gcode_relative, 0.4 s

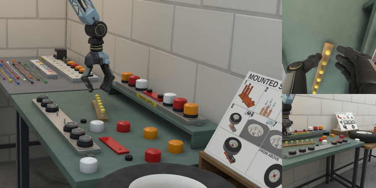R 787 252 939, 6 -2 -100, 96 -26 6, 44, tips 0 -35 176, 30 32 178, 0 32 178, -30 33 178. Camera -478 -1518 1448, 64 73 -24, 76 -65 5

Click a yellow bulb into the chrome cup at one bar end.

G91 G1 X-2.4 Y-0.8 Z-28.9 A0.0 B0.4 C0.3 S36.5
M100 (thumb) 0.0 1.6 0.0
M100 (middle) 0.0 -2.0 -0.5
M100 (ring) 0.0 -3.8 0.0
